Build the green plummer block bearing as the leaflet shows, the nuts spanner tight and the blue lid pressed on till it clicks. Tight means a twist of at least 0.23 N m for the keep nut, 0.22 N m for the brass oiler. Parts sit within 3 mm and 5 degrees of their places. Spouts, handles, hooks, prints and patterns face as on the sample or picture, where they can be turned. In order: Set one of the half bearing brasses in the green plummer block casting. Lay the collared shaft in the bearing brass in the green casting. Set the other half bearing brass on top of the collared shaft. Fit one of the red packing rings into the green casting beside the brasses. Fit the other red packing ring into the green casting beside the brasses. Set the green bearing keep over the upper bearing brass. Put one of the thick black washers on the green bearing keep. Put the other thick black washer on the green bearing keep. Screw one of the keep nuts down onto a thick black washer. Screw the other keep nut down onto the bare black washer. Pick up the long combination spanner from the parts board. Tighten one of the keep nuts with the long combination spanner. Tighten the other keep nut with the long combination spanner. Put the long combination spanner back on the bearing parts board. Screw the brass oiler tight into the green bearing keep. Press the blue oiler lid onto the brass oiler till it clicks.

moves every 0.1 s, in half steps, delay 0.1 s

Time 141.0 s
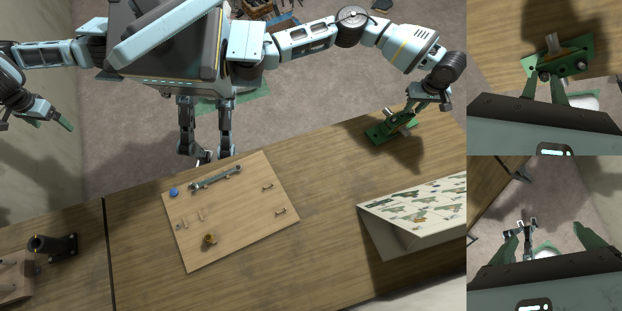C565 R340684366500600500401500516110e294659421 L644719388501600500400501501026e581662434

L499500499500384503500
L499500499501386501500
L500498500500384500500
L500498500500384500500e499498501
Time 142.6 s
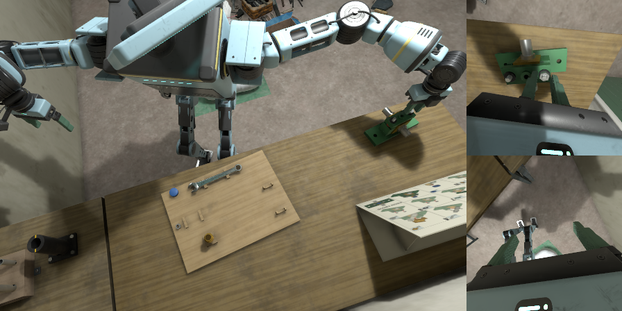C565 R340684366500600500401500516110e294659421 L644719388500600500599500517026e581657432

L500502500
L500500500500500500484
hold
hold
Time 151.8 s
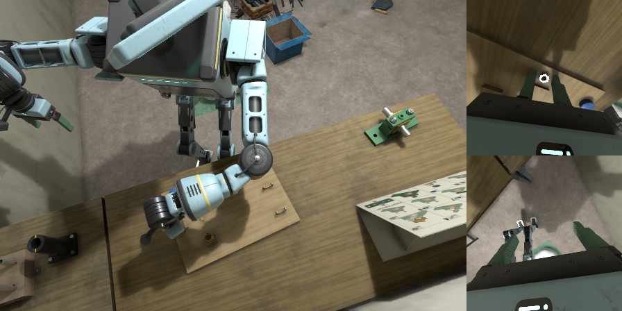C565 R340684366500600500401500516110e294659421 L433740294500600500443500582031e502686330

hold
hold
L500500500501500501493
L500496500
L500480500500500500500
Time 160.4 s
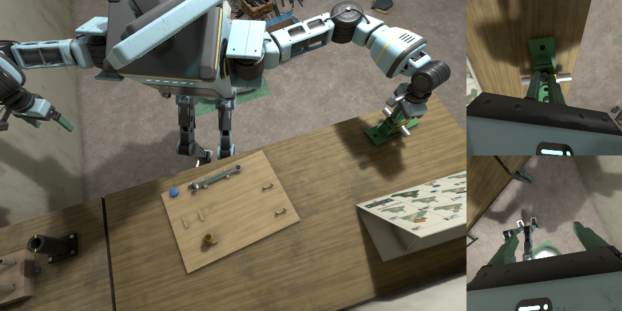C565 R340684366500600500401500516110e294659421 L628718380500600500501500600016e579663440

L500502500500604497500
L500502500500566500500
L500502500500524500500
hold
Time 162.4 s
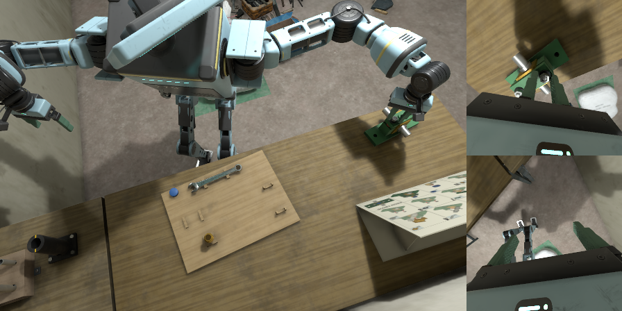C565 R340684366500600500401500516110e294659421 L628719380500600500405500530026e579662440

L500500500500384500500
L500500500500384500500
L500500500499384501500e499500501
L500500500499384501500
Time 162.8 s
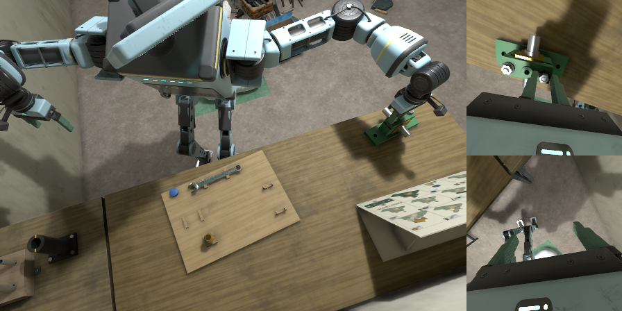C565 R340684366500600500401500516110e294658421 L628719380500600500416500446026e579660440

L500500500500386500500
L500500500500384500500
L500500500499384501500e499498501
L500500500499384501500
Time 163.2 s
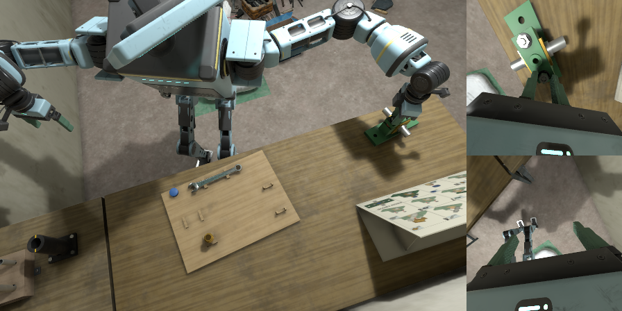C565 R340684366500600500401500516110e294659421 L628719380500600500487500401026e579659440

L500500500500384500500
L500500500500386500500
L500500500500386500500e501494496
L500500500499384501500
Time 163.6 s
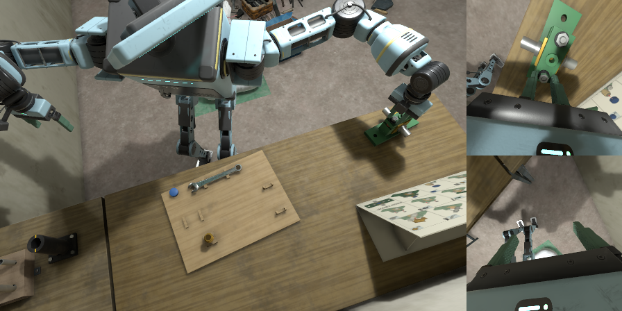C565 R340684366500600500401500516110e294659421 L628719380500600500568500426026e578658440

L499500499499384501500
L500500500500410500500e500496500
L500500500500458500500
hold
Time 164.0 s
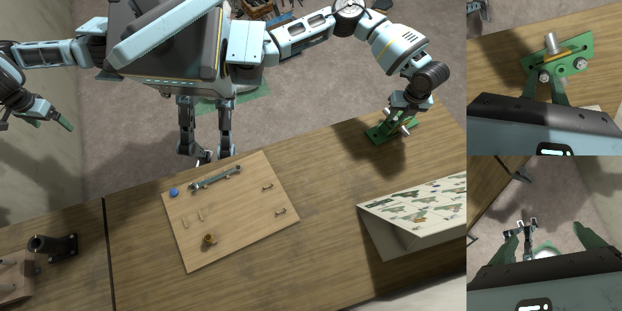C565 R340684366500600500401500516110e294659421 L628719380500600500599500489026e578656440

L500500500500498500500
hold
hold
L500500500500502500484
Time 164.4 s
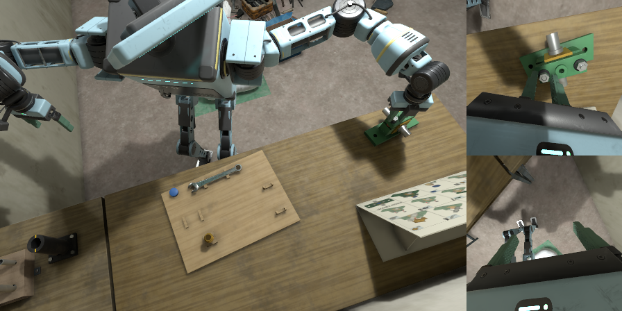C565 R340684366500600500401500516110e294659421 L628719380500600500600500491026e578657440

hold
hold
hold
L500500500500526500500
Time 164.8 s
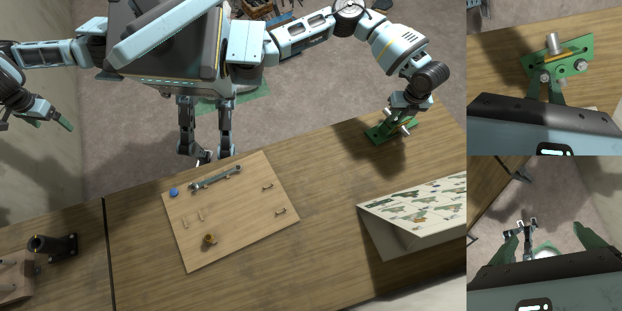C565 R340684366500600500401500516110e294659421 L628719380500600500600500491016e578657440

L500500500500572500493
L500500500500604500500
L501500501501612499500
L503500500501616499500e500516503
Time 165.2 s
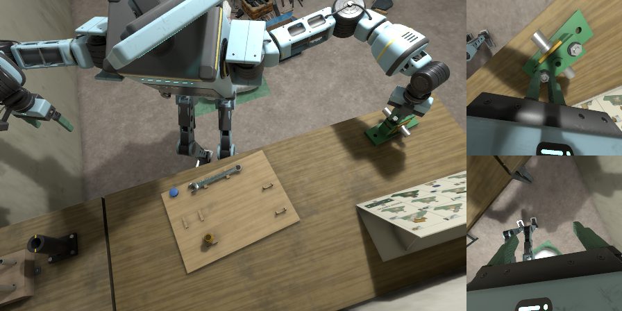C565 R340684366500600500401500516110e294659421 L628719380500600500579500439016e578657440

L503500500500616500500
L503500500499616499500
L503500500499616499500
L503500500499614499500
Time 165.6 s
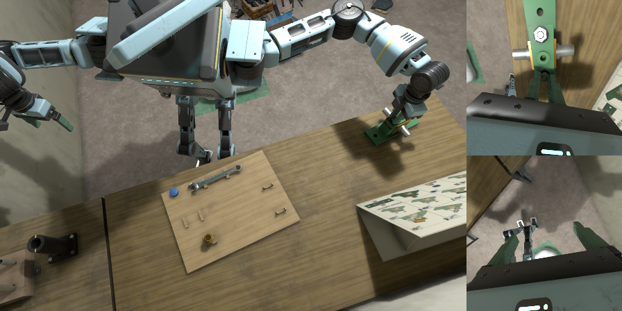C565 R339684366500600500401500516110e294659421 L628719380500600500504500400016e579659440

L504500498499616499500e501508499
L503500497499616499500
L503500497499616499500
L503502497499616499500e501510501
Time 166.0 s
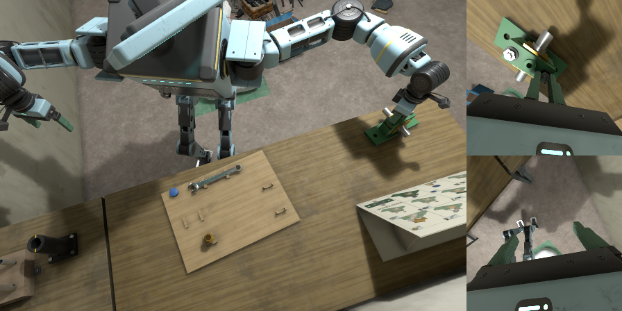C565 R339684366500600500401500516110e294659421 L628719380499600500426500433016e579660440

L503502497499616499500
L501502496499616499500
L501502496499616499500
L501502496499618499500e501508499
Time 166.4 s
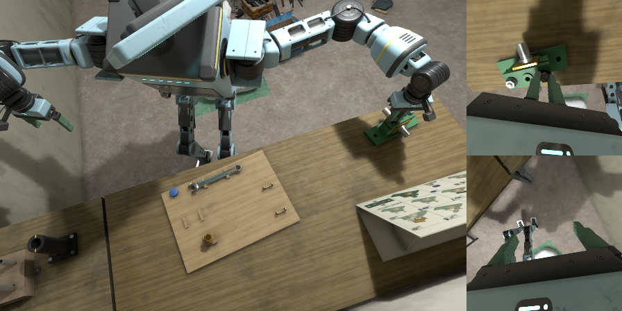C565 R340684366500600500401500516110e294659421 L628719380500600501401500513016e579662440

L500502497499616499500
L500502497499614499500
L500502497499616499500e501508501
L500502497500616500500
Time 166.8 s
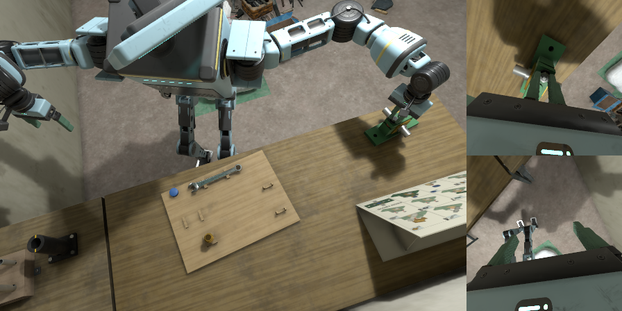C565 R340684366500600500401500516110e294659421 L628719380500600500447500585016e579662440

L499502499500616500500
L499502499499616501500e500506500
L499502499500616500500
L499502499500590500500
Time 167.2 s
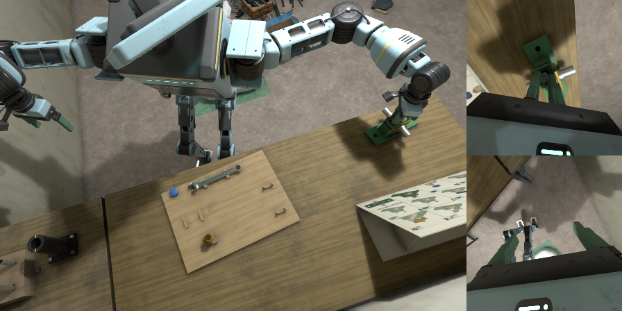C565 R340685366500600500401500516110e294659421 L628719380500600500531500595016e579664440

L499502499500544500500
hold
hold
L499502501500500500510
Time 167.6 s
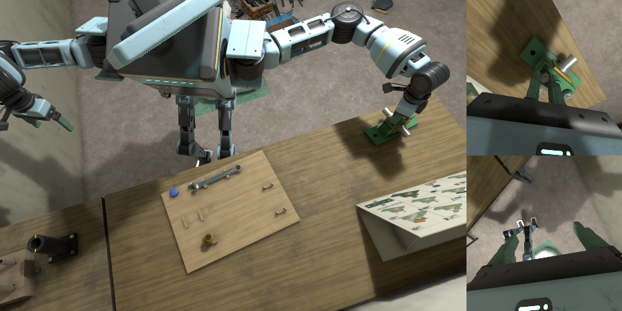C565 R340684366500600500401500516110e294659421 L628719380500600500558500581016e579664440

hold
hold
hold
L500498500499490501500
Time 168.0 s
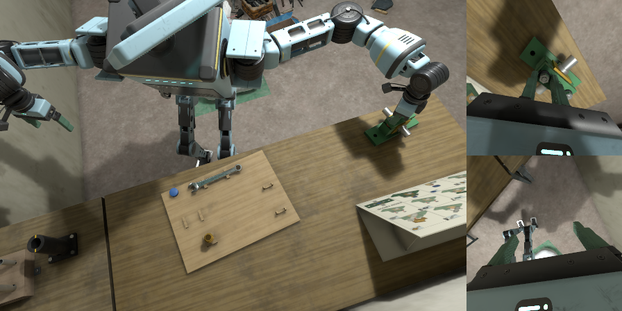C565 R340684366500600500401500516110e294659421 L628719380500600500558500581026e579664440

L501498499499450501500e500504500
L501500499500408500500
L500500500500390500500
L499500499500384500500e500498500
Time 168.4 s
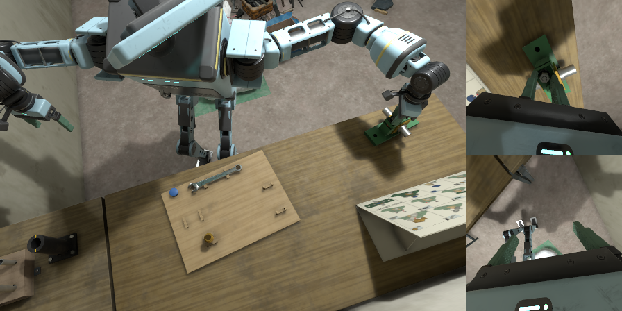C565 R340684366500600500401500516110e294659421 L628719380500600500515500599026e579664440

L500500500500384500500
L500500500501386501500
L499500501501384501500e499500501
L500500500500384500500
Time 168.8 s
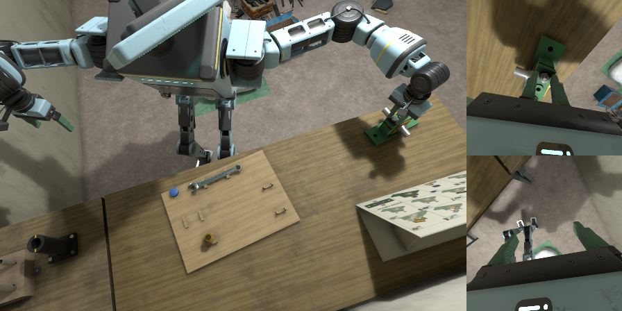C565 R340684366500600500401500516110e294659421 L628719380500600500434500575026e579663440

L500500500500384500500
L500498500499384501500
L500498500500384500500
L500500500500386500500e500498500
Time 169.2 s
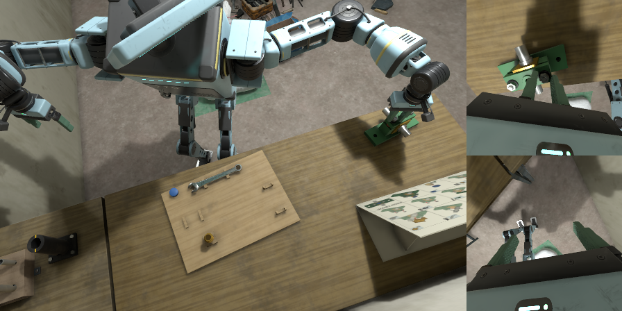C565 R340684366500600500401500516110e294659421 L628719380500600500400500498026e579662440

L500500500500384500500
L500500500499384501500
L500500500499384501500e499498501
L500500500500384500500
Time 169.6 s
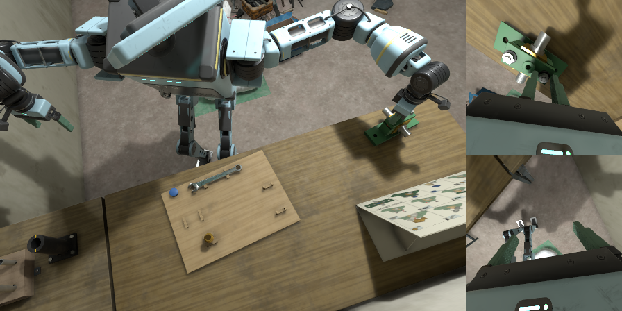C565 R340684366500600500401500516110e294659421 L628719380500600500438500422026e579660440

L500500500500384500500
L500500500500384500500
L500500500499384501500e501498499
L500500500499384501500
